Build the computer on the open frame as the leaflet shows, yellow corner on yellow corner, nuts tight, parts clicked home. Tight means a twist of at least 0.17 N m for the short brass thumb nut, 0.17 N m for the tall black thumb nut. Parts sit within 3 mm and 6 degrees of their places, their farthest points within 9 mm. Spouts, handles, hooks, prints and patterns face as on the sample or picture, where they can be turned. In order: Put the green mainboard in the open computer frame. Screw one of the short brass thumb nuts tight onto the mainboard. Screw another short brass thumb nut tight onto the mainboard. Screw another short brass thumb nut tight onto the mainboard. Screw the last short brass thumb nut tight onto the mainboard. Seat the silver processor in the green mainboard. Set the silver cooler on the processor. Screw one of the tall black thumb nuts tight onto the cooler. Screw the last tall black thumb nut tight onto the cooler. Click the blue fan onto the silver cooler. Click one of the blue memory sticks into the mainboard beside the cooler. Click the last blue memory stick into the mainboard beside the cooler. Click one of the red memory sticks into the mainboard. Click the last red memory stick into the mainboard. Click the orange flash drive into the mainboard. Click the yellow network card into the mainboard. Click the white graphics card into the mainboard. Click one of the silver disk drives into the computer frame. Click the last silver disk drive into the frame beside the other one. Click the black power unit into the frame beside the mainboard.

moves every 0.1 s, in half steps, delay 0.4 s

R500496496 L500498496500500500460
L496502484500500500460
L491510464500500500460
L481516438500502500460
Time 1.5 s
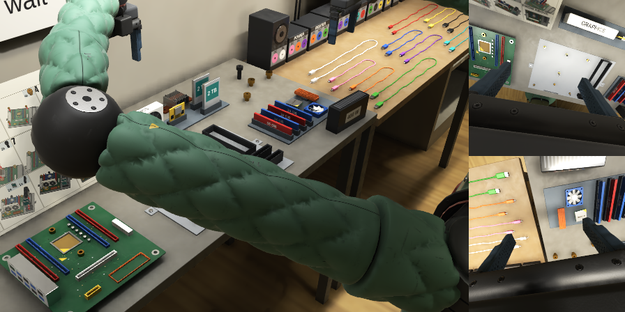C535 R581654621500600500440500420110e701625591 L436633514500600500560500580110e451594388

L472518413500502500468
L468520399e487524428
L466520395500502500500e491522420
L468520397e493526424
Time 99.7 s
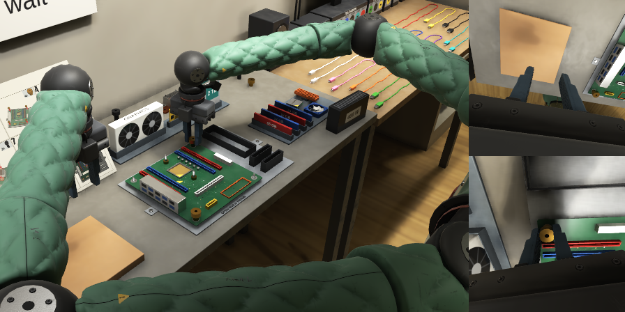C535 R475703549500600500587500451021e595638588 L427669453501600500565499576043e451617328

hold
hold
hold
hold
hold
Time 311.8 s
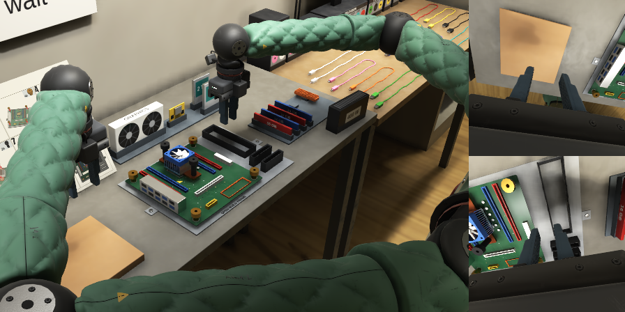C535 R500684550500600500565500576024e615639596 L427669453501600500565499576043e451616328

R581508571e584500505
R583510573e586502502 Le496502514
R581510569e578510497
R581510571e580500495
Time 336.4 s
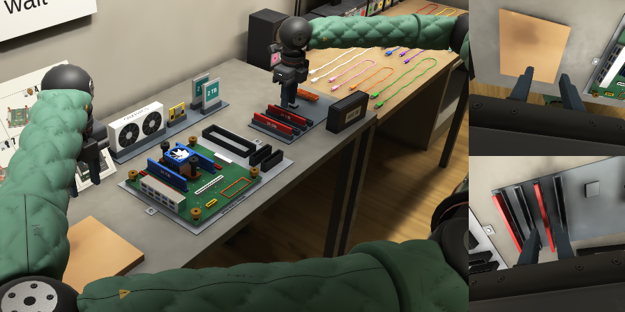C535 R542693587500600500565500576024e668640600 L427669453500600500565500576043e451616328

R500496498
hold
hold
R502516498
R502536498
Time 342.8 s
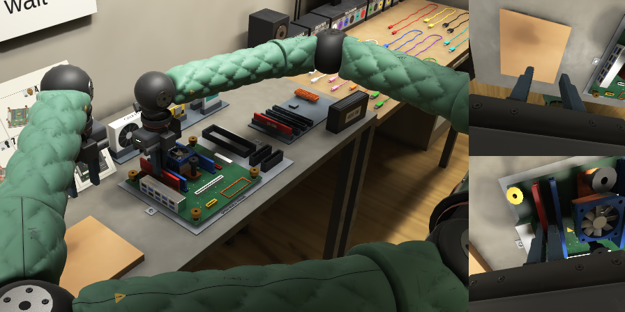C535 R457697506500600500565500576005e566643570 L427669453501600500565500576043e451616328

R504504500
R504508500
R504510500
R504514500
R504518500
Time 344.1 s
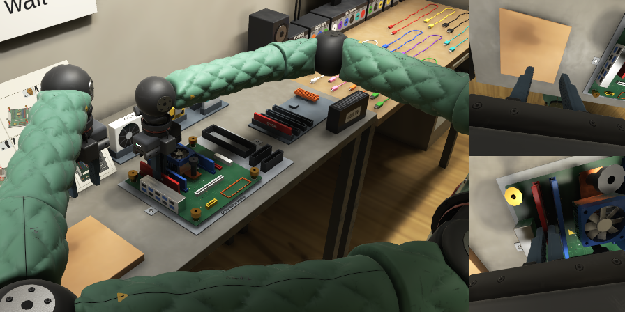C535 R457699505500600501565500576005e566644570 L427669453500600500565500576043e451616329

R504500500500500500510
R504498500500500500508
hold
hold
hold
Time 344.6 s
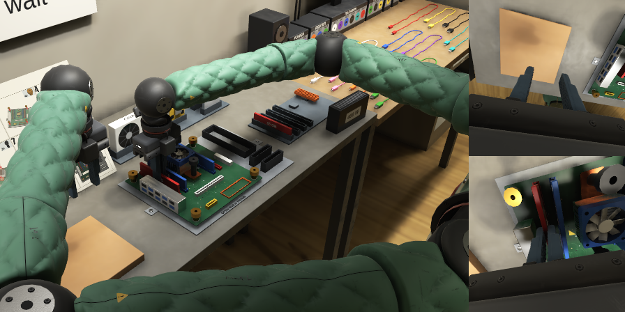C535 R457700505500600501565499576005e566644570 L427669453501600500565499576043e451616329

hold
hold
hold
hold
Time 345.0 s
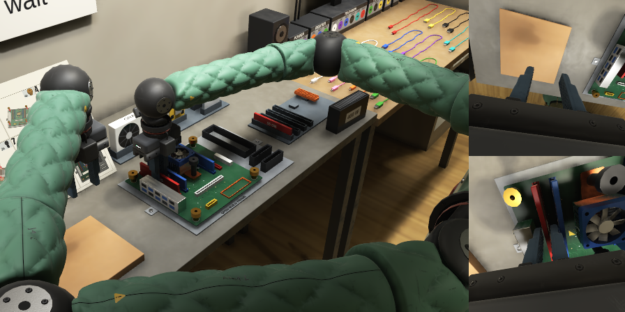C535 R457700505500600501565499576013e566644570 L427669453501600500565499576043e451616328

hold
R502498498
hold
hold
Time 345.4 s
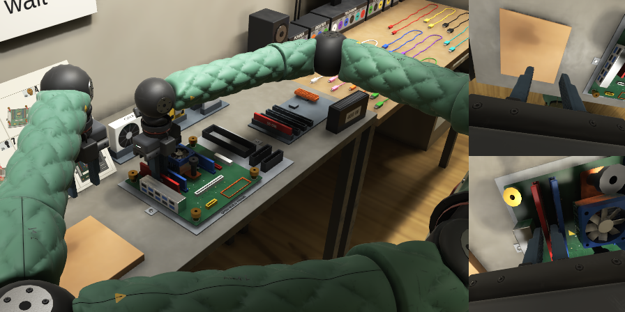C535 R457700505500600501565499576013e566644570 L427669453501600500565499576043e451616328

hold
R504470502
R506442502
R516424510
R530426523
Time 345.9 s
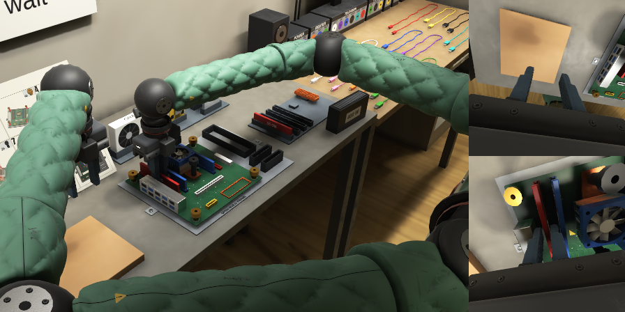C535 R457700505500600501565499576013e566644570 L427669453501600500565499576043e451616328

R549438545
R569458563
R579474573
R581484571498498500511
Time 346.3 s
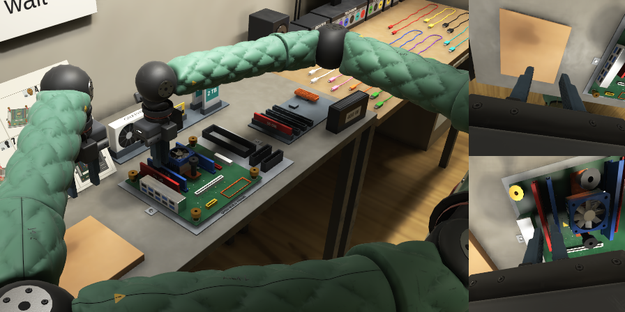C535 R458691506500600501565499576013e567639571 L427669453501600500565499576043e451616328

R583492571
R581496571e579504539
R581498571e581504535
R581500571e581508531
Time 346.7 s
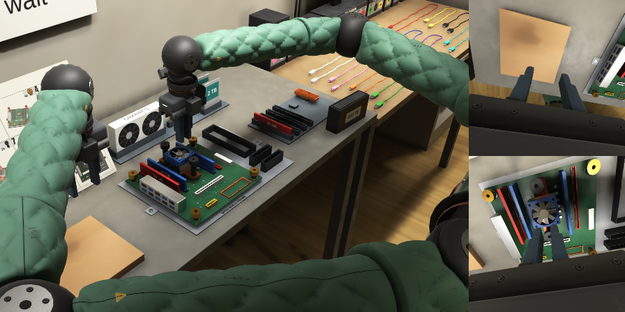C535 R473681521499600501565500576013e581635581 L427669453500600500565500576043e451616328

R581504571e585510530
R581506573
R581510571
R581512571
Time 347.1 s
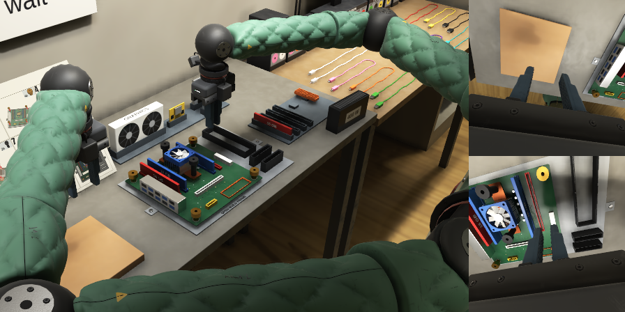C535 R490680537499600500564500577013e602635591 L427669453501600500565499576043e451616328

R581514571
R579520569
R577526569e584508507
R569530563 Le496500514
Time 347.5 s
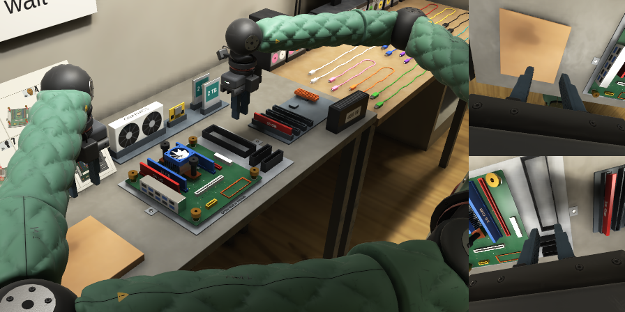C535 R506682551500600500564500576024e623637598 L427669453500600500565499576043e451617328

R553532547
R533530529
R518520512
hold
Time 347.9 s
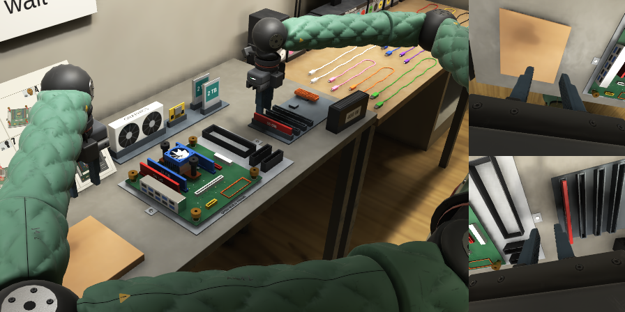C535 R524688568499600500564500576024e644638600 L427669453500600500565500576043e451617328

R500498498
hold
hold
hold
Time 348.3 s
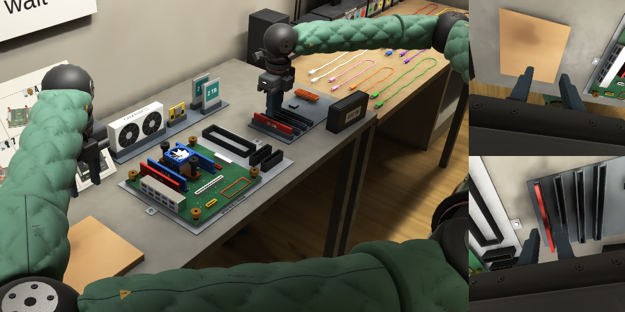C535 R530693574500600500564500577024e654640601 L427669453500600500565500576043e451616328

R502496498
R500496496
hold
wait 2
R504516500
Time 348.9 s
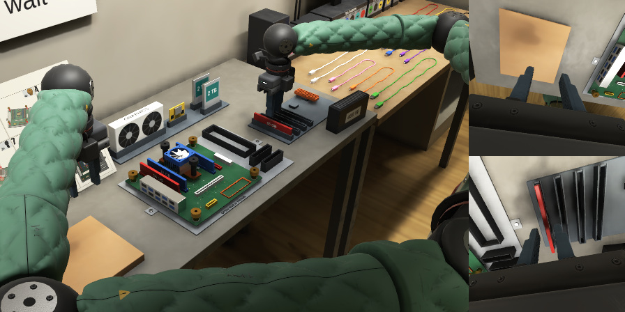C535 R530693574500600500564500576024e654640601 L427669453500600500565500576043e451616328

R504536500500502500500
R502540500
R502530500
R502516498
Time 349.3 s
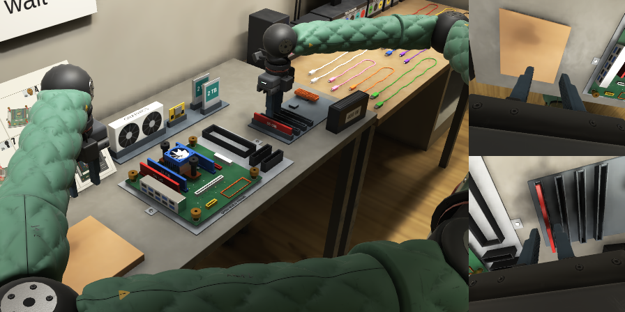C535 R530693574500600500564500576024e654640601 L427669453500600500565500576043e451616328

hold
hold
R502496500500500500476
hold
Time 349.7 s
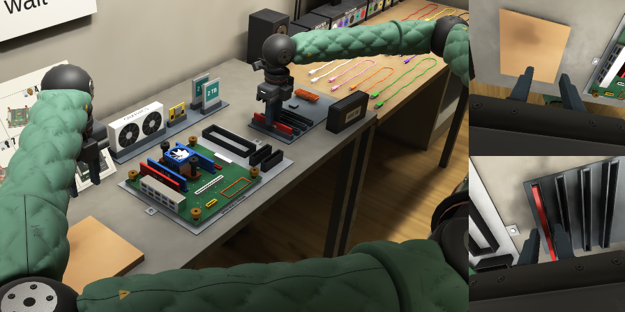C535 R530701574500600500565500576024e654643601 L427669453500600500565500576043e451616328

hold
hold
hold
hold
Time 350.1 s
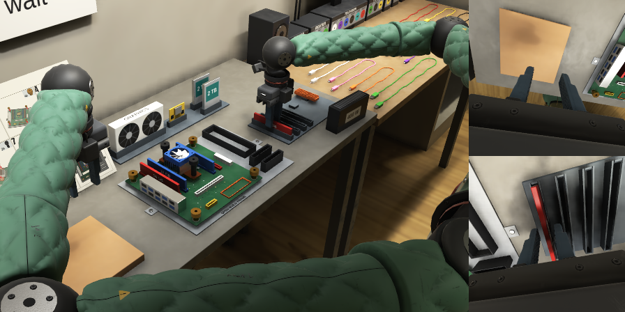C535 R530702574500600500565500576022e654643600 L427669453500600500565500576043e451616328

R502476498
R500450498
R492428492
R482416482
R465414467
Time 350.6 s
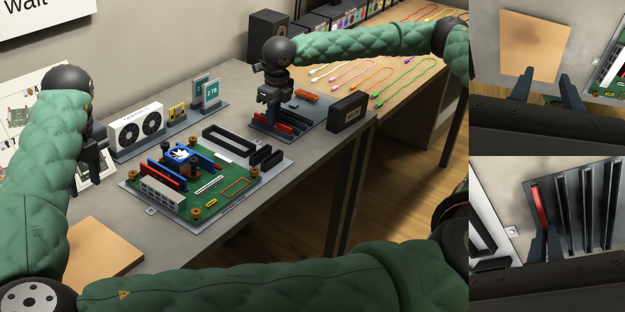C535 R530702574500600500565500576005e654643601 L427669453500600500565500576043e451616328

R447420455
R433430445
R427442441e398474490
R427452439
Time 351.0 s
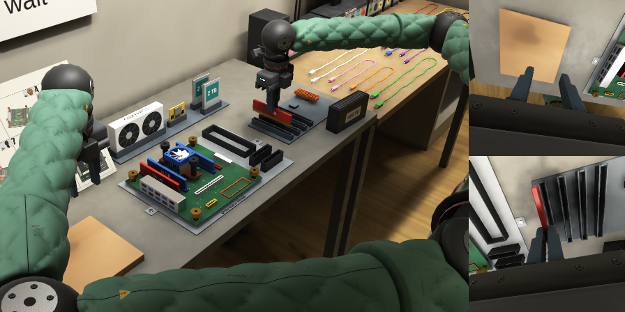C535 R528688572500600500565500576005e652639601 L427669453500600500565500576043e451616328

R425458439
R423468437
R419478433
R421496435
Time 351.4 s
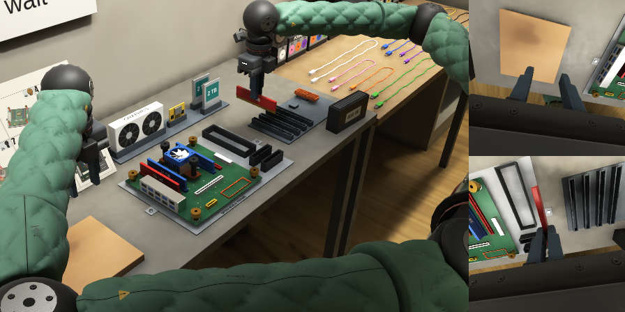C535 R516675563500600500565500576005e634633599 L427669453500600500565500576043e451616328

R425514437
R439542449
R455570463
R476590480e464542487
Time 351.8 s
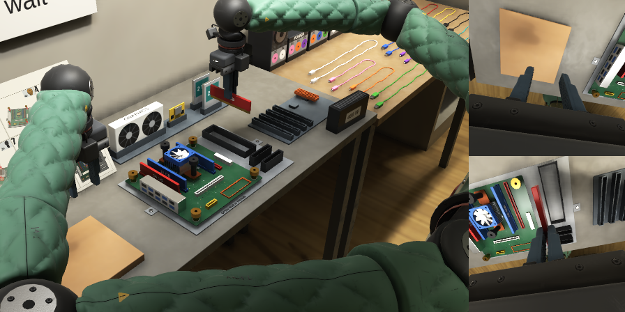C535 R497667547501600500565500576005e612629595 L427669453500600500565500576043e451617328

R492594492e482546492 Le496500512
R500580496
R502560498
R502528500
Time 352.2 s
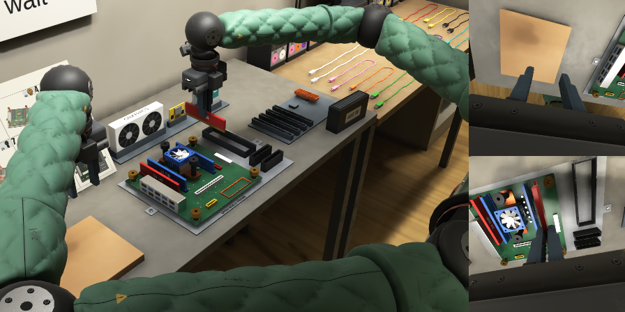C535 R482676535501600500565500576005e596633589 L427669453501600500565499576043e451617328

hold
hold
R504496500
hold
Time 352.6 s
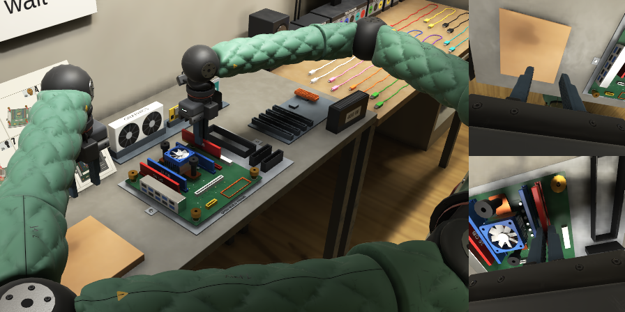C535 R481694534500600500565500576005e595641588 L427669453500600500565500576043e451616328

hold
hold
R504498502
hold
hold
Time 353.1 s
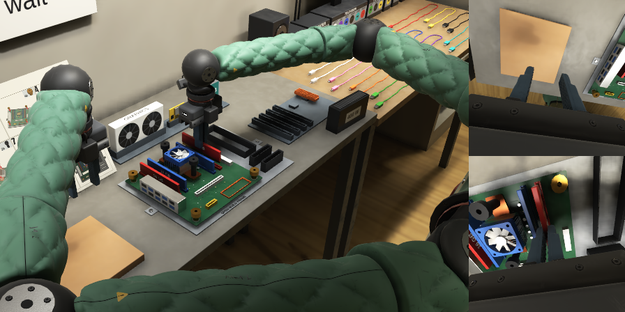C535 R481695534500600500565500576005e595642588 L427669453501600500565500576043e451616328

hold
R502498500
R502504500
R502508500
R502508500
R502508500
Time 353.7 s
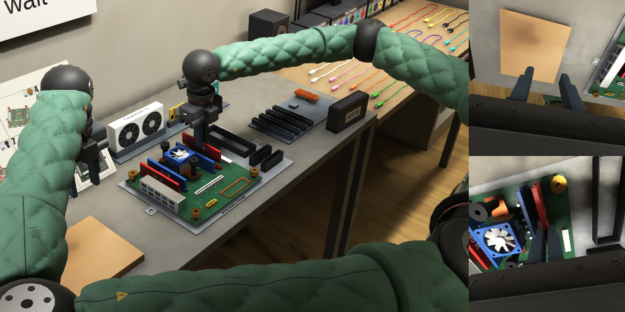C535 R481695534500600500565500576005e595642588 L427669453501600500565500576043e451616328

R502506500
R502502500
R502496502
hold
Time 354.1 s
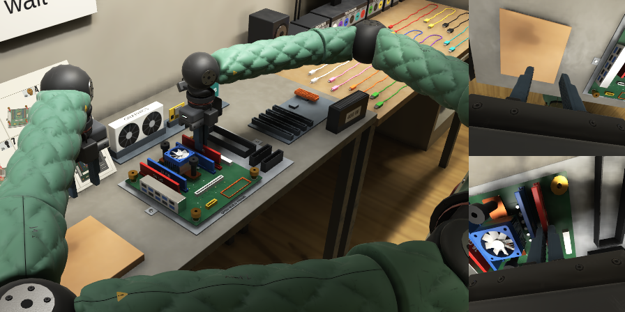C535 R481698534500600500565500576005e595643588 L427669453501600500565499576043e451616328

hold
hold
hold
hold
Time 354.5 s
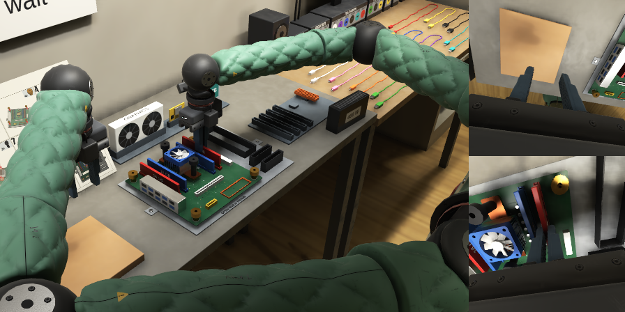C535 R481698534500600500565500576005e595643588 L427669453500600500565499576043e451616328

R502502500
R502508500
R502510502
R502512502
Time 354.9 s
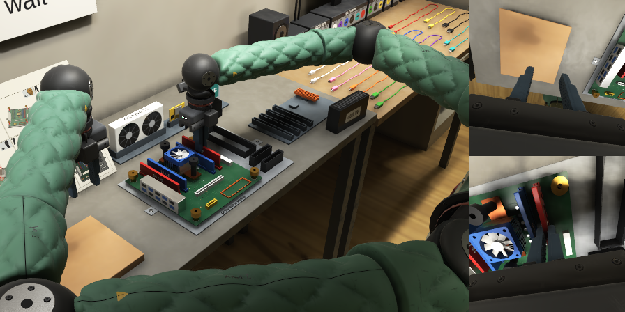C535 R481698534500600500565500576005e595643588 L427669453501600500565500576043e451616328

R502516502502500500500
R502518502
R502522502
R502524502
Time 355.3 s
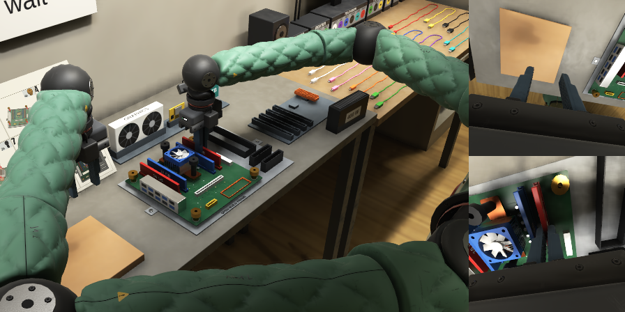C535 R481699534500600500565500576005e595644588 L427669453500600500565499576043e451616328

R502520504
hold
hold
R502508502
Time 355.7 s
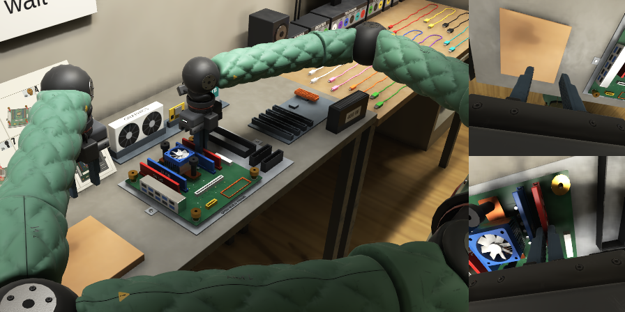C535 R481700534500600501565499576005e595644588 L427669453500600500565499576043e451616329

R502500502500500500510
R502498502500500500508
hold
hold
hold
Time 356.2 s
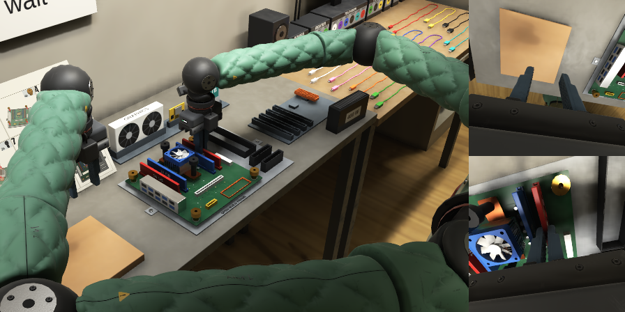C535 R481700534500600500565500576005e595644588 L427669453501600500565499576043e451616329

hold
hold
hold
hold
